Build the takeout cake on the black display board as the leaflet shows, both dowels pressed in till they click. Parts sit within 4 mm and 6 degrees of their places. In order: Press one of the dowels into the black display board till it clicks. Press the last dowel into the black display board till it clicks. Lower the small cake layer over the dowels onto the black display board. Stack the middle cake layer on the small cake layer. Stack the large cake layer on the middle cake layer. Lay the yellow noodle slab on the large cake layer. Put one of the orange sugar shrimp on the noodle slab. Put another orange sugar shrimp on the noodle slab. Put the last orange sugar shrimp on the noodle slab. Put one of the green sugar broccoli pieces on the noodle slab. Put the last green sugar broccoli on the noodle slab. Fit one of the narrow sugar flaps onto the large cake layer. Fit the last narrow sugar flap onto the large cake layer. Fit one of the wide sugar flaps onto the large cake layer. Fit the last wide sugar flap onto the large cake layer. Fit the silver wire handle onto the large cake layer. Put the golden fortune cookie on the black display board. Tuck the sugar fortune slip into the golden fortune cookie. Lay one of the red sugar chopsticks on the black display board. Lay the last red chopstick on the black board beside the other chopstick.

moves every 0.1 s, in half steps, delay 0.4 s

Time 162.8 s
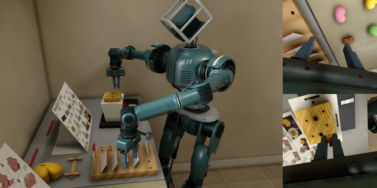C522 R462648641500600499600500502012e480611709 L490672481500600500451500413068e562600496

Re505498503
hold
hold
R500512500500502500500
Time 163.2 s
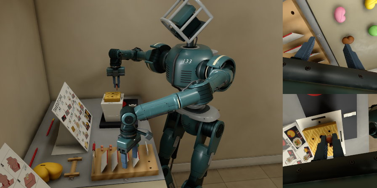C522 R460652652500600500600500502012e493616716 L490672481500600500451500413068e562599496

R498522501
R500522503
R500516503
R500510500
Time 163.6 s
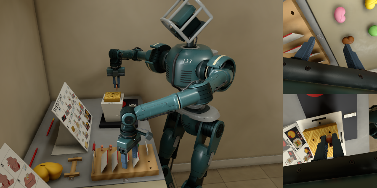C522 R460653652500600500600500502012e494616716 L490672481500600500451500413068e562600496

hold
hold
hold
R500508500497498500500
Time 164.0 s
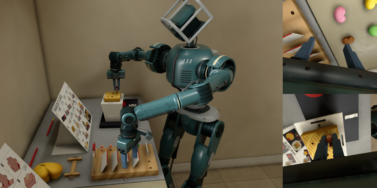C522 R460657652500600501600500501012e495616717 L490672481500600500451500413068e561600496

R500514500
R500516500
R502514499500500500508
hold
hold
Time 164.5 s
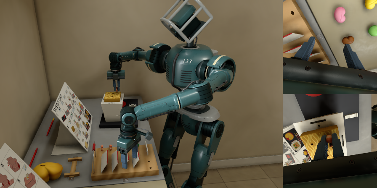C522 R460658652500600499600500502012e496616717 L490672481500600500451500413068e561600496

hold
hold
hold
R500480500
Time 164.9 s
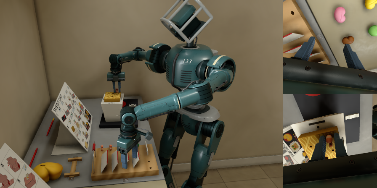C522 R460661652500600499600500502020e496615718 L490672481500600500451500413068e561600496

R499456496
R500444474
R500446450
R500468422502498499500
R499498402
R497516393500498500500
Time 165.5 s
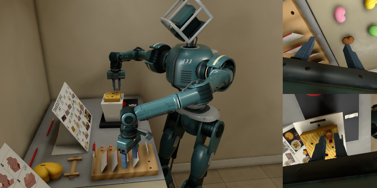C522 R460656652500600499600500502020e495615717 L490672481500600500451500413068e561600496

R497524393500496500500
R500528396
R500530396497498500500
R499534395497498500500e441468398
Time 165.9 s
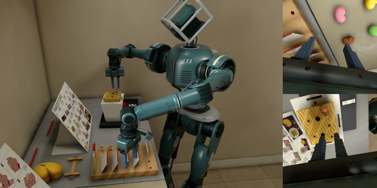C522 R460649636500600500600500503020e477606708 L490672481500600500451500413068e561600496

R499536395498496501500
R497536396
R498540398499498498500
R498542398499496498500
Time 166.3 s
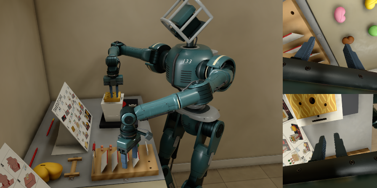C522 R460654613500600500600500505020e460597687 L490672481500600500451500413068e561600496

R497544399
R497546399498498501500
R496548402498498501500
R496552402498496501500
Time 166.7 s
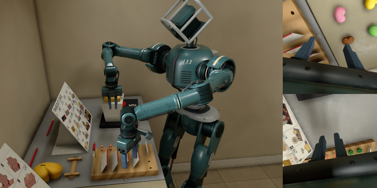C522 R460663590500600501600500507020e450594662 L490672481500600500451500413068e562600496

R496556404
R496558417e519532414
R495558431498498501500
R496548454
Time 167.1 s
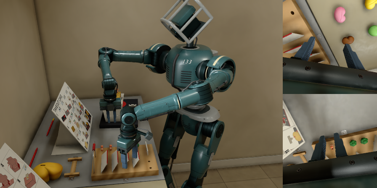C522 R460672568500600501600499509020e449597639 L490672481500600500451500413068e562600496

R495536475
R495518491
hold
hold
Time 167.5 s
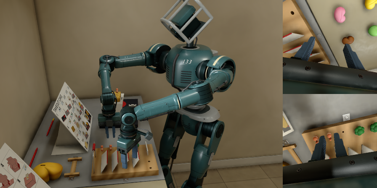C522 R460685549500600501599499511020e453605619 L490672481500600500451500413068e562600496

hold
hold
R497512500
R497526500
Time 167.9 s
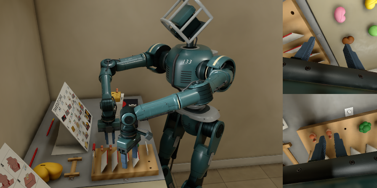C522 R459689546500600501599500511020e455608616 L490672481500600500451500413068e562600496

R500532500499500498500
R500532500
R500528500
R500522500
R500514500
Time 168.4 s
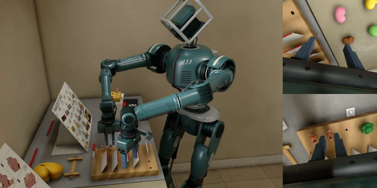C522 R459692546500600501599500511020e455609615 L490672481500600500451500413068e562600496

hold
hold
R500498500500502500497
R500498500500502500496
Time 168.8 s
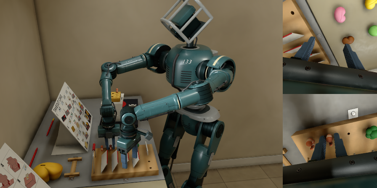C522 R459698546501600500599499511020e456613615 L490672481500600500451500413068e562600496

hold
R500500500500500500497
hold
R500500500500500500497
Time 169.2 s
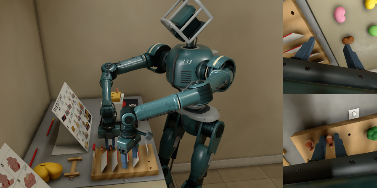C522 R459699546500600500599500511017e456613615 L490672481500600500451500413068e562600496

hold
hold
hold
hold
R498484501
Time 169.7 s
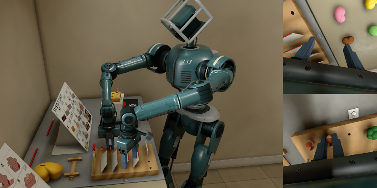C522 R459699546500600500599500511012e456613615 L490672481500600500451500413068e562600496

R498468501
R499452506
R501444514
R501436538
R501432564
R501436582500502500500
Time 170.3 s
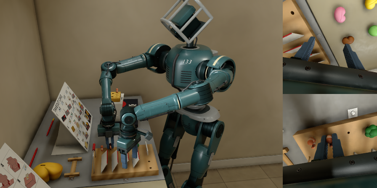C522 R459695546500600500599500511012e455611616 L490672481500600500451500413068e562600496

R502444590e483458592
R501450592502502499500
R503452594502504499500
R502454597
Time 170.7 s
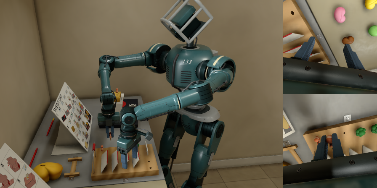C522 R459681554500600500599500511012e451603625 L490673481500600500451500413068e562600496

R502456600501504502500
R502460600
R501462598502502499500
R502464600502504499500
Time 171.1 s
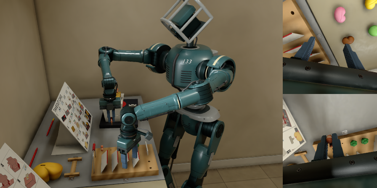C522 R459670574500600499600500508012e448596646 L490672481500600500451500413068e562600496

R502466602
R500468601502502499500
R500470601502502499500
R502476602502502499500
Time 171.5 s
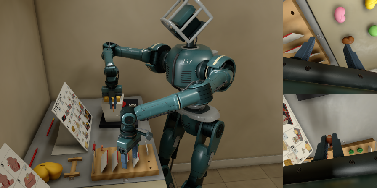C522 R460660595500600499600501506012e452594670 L490672481500600500451500413068e562600496

R500480604503504500500
R501492595e580550574
R501504582
R499514558
